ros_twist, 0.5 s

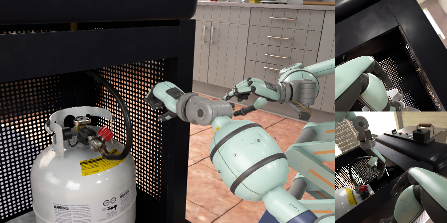R 406 110 634, 76 30 -57, 29 62 72, 36, tips 15 12 124, 15 81 125, 6 44 74, -10 40 66. L 534 305 649, 67 -30 -68, -69 9 -72, 19, tips 15 -23 125, 15 -70 125, 6 -43 74, -10 -40 66. Camera 67 973 922, 52 -79 -32, -83 -55 3

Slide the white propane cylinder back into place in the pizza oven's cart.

right_twist: {linear: {x: 0.000, y: 0.000, z: 0.000}, angular: {x: 0.00, y: 0.00, z: 0.00}}
right_gripper: {position: 0.036}
right_thumb: {thumb_x: 0.000, thumb_y: 0.000, thumb_z: 0.000}
right_index: {index_x: 0.000, index_y: 0.000, index_z: 0.000}
right_middle: {middle_x: 0.000, middle_y: 0.000, middle_z: 0.000}
right_ring: {ring_x: 0.000, ring_y: 0.000, ring_z: 0.000}
left_twist: {linear: {x: -0.065, y: -0.021, z: -0.003}, angular: {x: -0.01, y: -0.01, z: -0.16}}
left_gripper: {position: 0.019}
left_thumb: {thumb_x: 0.000, thumb_y: 0.000, thumb_z: 0.000}
left_index: {index_x: 0.000, index_y: 0.000, index_z: 0.000}
left_middle: {middle_x: 0.000, middle_y: 0.000, middle_z: 0.000}
left_ring: {ring_x: 0.000, ring_y: 0.000, ring_z: 0.000}
